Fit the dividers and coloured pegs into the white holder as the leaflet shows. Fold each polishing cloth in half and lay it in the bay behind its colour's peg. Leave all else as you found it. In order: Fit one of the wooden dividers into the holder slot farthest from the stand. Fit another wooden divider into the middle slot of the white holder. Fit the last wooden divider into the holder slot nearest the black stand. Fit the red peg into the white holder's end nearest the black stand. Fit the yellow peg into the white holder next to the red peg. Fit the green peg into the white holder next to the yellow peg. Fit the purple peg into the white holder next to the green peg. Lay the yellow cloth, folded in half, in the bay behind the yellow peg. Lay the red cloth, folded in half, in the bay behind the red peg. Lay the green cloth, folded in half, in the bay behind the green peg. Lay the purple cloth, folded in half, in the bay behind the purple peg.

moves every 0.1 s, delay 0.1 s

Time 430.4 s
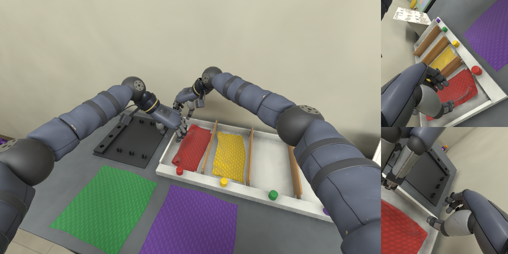C542 R496620405507597523404500529039t551543619i523603623m504591630r487583624l470578609e562569325 L483619367505599515404500529031t515476624i521430625m504430625r487430622l472427609e420572302 E490542

Rt486542469m501531482r498535481l494529482
Rt488518487i500503497r499512490l498515489
Rt499500500i496489510m500499500r500503496l499508493
Rt499486509i490460525m499458517r500480512l499497503
Rt490473512i491429527m500412501r504429513l504463515
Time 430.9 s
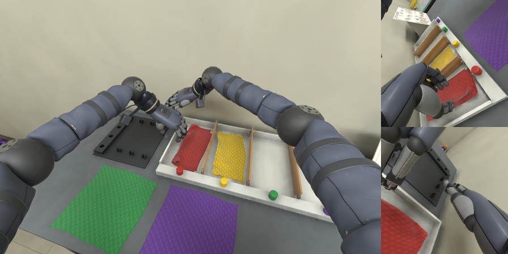C542 R496620405507597523404500529026t559601576i526639602m505646609r483640603l462619589e562569325 L483619367505599515404500529031t515476624i521430625m504430625r487430622l472427609e420572302 E490542

Rt477461508i496419513m502406466r507404480l513427499
Rt467455496i499446502m502439453r507424454l516428468
Rt475467493i500476497m502480467r504467452l507456459
Rt484481494i500495499m501497490l504488470
Rt492493498i500498499m500499494r500500492l504500490
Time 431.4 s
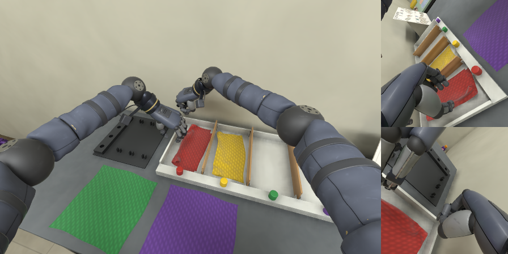C542 R496620405507597523404500529000t530552584i517550625m506544581r490540575l474539571e562569325 L483619367505599515404500529031t515476624i521430625m504430625r487430622l472427609e420572302 E490542

R500500500t497498499i500497499m500500495r500500497l501500496
R502502501501500499500t498498499i500498500
R505505502502500499500t499499499i500499500r500500499
R509511503503500499500i500499500
R513515504505500499500
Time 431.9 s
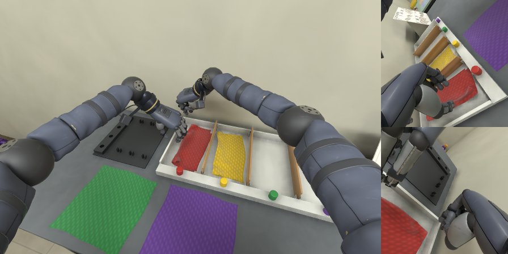C542 R497621406508597525404500529000t521544580i517548625m506543575r490540566l477538560e562569325 L483619367505599515404500529031t515476624i521430625m504430625r487430622l472427609e420572302 E490542

R515518505506500498500
R515518505507500498500
R515519505507500498500
R515518505506500498500
R513518504505500499500
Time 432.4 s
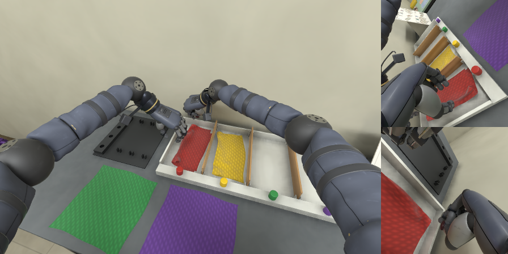C542 R505630409511593535404500529000t521544580i517547624m506543575r490540566l477538560e568575323 L483619367505599515404500529031t515476624i521430625m504430625r487430622l472427609e420572302 E490542

R509517504504500499500
R506517503
R504515502501500500500
R503515502
R502514502
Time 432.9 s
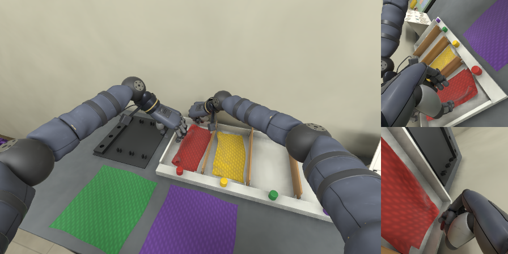C542 R510639411512591540404500529000t521544580i517547624m506543575r490540566l477538560e569580322 L483619367505599515404500529031t515476624i521430625m504430625r487430622l472427609e420572302 E490542

R501512501
R501511500
R501508500e498501500
R501506500
R500504500 L500500500
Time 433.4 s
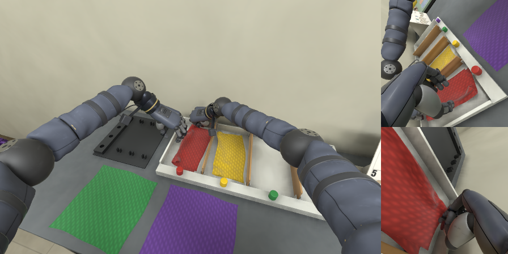C542 R511646412512591540404500529000t521544580i517547624m506543575r490540566l477538560e567583321 L483619367505599515404500529031t515476624i521430625m504430625r487430622l472427609e420572302 E490542

hold
R500501500
hold
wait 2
R500501500
R500503500
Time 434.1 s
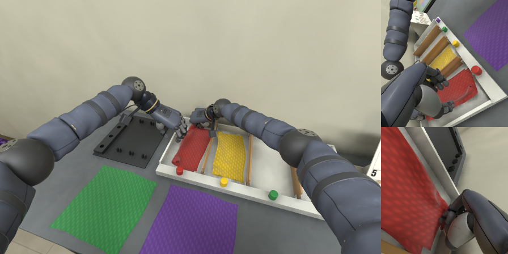C542 R511647412512591540404500529000t521544580i517547624m506543575r490540566l477538560e566583321 L483619367505599515404500529031t515476624i521430625m504430625r487430622l472427609e420572302 E490542

R500504500
R500503500
hold
hold
R502501499
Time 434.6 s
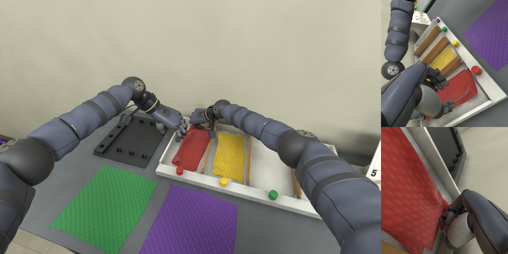C542 R511648412512591541404500529000t521544580i517547624m506543575r490540566l477538560e565584321 L483619367505599515404500529031t515476624i521430625m504430625r487430622l472427609e420572302 E490542

R503501498
R504500497i500502501
R505500497
R505501496
R506501496
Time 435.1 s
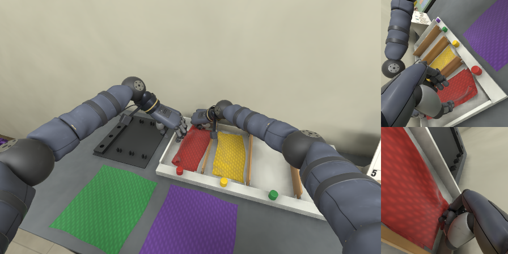C542 R512648411512591541404500529000t521544580i517549625m506543575r490540566l477538560e568584321 L483619367505599515404500529031t515476624i521430625m504430625r487430622l472427609e420572302 E490542

R507501495
R507501495i500499500
R506501496
R505501497
Ri500499500
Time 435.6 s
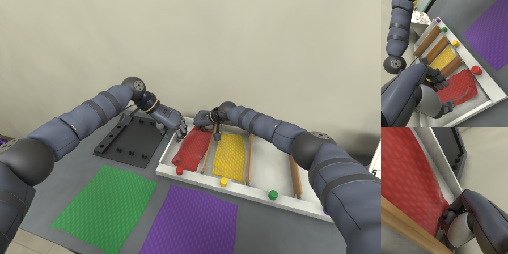C542 R515648408512591541404500529000t521544580i517548625m506543575r490540566l477538560e573584319 L483619367505599515404500529031t515476624i521430625m504430625r487430622l472427609e420572302 E490542

hold
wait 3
R501499500t500499500
R500496500
R500491500
R498487500
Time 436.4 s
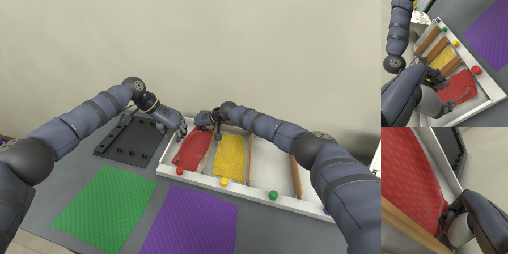C542 R516648408513591540404500529000t521544580i517548625m506543575r490540566l477538560e574583319 L483619367505599515404500529031t515476624i521430625m504430625r487430622l472427609e420572302 E490542

R494483499498500501500
R490479497497500501500
R485475495496500501500
R483474493494500502500e496484505
R482471493494500502500
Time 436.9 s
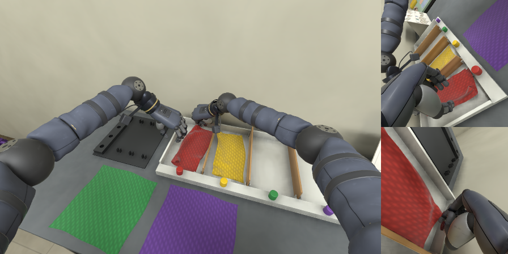C542 R512638407512592537404500529000t521544580i517548625m506543575r490540566l477538560e575579321 L483619367505599515404500529031t515476624i521430625m504430625r487430622l472427609e420572302 E490542

R482472492493500502500
R482473492493500502500
R484476493494500502500
R488481495496500501500
R492488496497500501500
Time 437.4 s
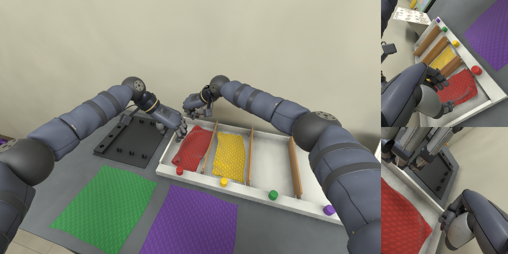C542 R502624402508596526404500529000t521544580i517548625m506543575r490540566l477538560e571571323 L483619367505599515404500529031t515476624i521430625m504430625r487430622l472427609e420572302 E490542

R496494498
hold
hold
hold
Rt500501508i499509503m500500504r500500501
Rt498492529i499528505m499502520r500498513l501499505
